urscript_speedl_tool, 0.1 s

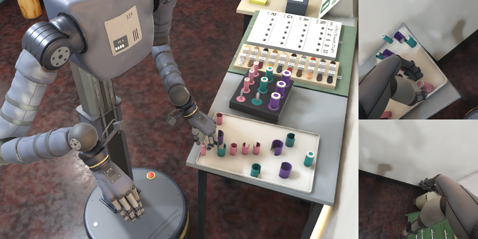R -174 952 617, 0 100 0, 74 0 -67, 96, tips 15 -12 123, 21 106 124, 4 106 125, -13 107 122, -28 104 102. L 60 1169 997, 0 100 0, -90 0 45, 27, tips 15 -26 125, 23 -69 125, 7 -67 126, -10 -40 66, -22 -39 59. Base. Camera 1234, -2 72 69, 100 3 0

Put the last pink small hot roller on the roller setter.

speedl(in_tool([0.000, 0.000, 0.000, 0.00, 0.00, 0.00]), a=5) # right
rq_move(0) # right
set_thumb([0.000, 0.000, 0.000]) # right
set_index([0.000, 0.000, 0.000]) # right
set_middle([0.000, 0.000, 0.000]) # right
set_ring([0.000, 0.000, 0.000]) # right
set_little([0.000, 0.000, 0.000]) # right
speedl(in_tool([0.003, -0.001, 0.009, 0.00, 0.00, 0.00]), a=5) # left
rq_move(207) # left
set_thumb([0.000, -0.020, 0.000]) # left
set_index([0.000, 0.013, 0.000]) # left
set_middle([0.000, 0.024, 0.000]) # left
set_ring([0.000, 0.000, 0.000]) # left
set_little([0.000, 0.000, 0.000]) # left
set_base([0.000, 0.000, 0.00])
